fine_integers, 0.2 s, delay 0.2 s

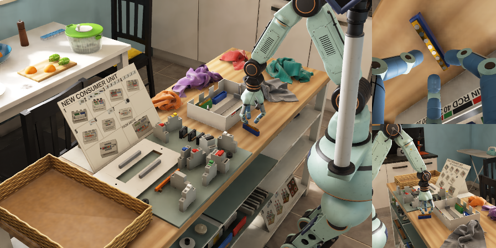R 369 22 56, 0 0 -100, 97 24 0, 31, tips 0 -24 147, 20 12 147, -21 12 146. Base. Camera -359 1491 1074, 50 -68 -54, -81 -59 0
36861,2175,5589,19399,24682,8,3147,0,-2372,14654,2038,1181,14672,-2074,1194,14649,0,0,0

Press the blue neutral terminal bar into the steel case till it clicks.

36616,2320,3198,19353,24616,-33,2443,0,-1872,14654,1539,880,14673,-1676,995,14649,-2,6,1
